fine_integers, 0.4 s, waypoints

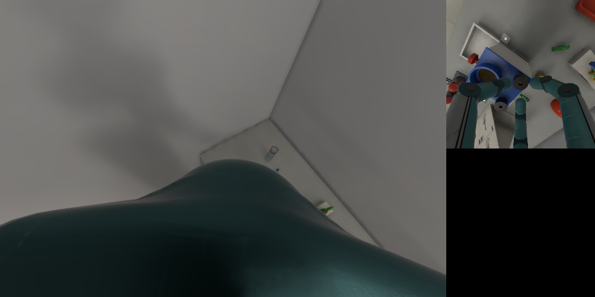R -9 -420 159, 0 -2 -100, 71 -70 2, 35, tips 0 -26 152, 22 13 153, -22 13 153. Base. Camera 90 9 962, 42 6 -91, 15 -99 0
-909,-42025,15918,28789,12015,-77,3486,0,-2584,15196,2236,1291,15278,-2211,1276,15257,0,0,0

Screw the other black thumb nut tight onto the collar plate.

-821,-41536,14172,24868,18927,-188,2191,0,-1933,15296,1539,877,15290,-1556,887,15263,0,1,2
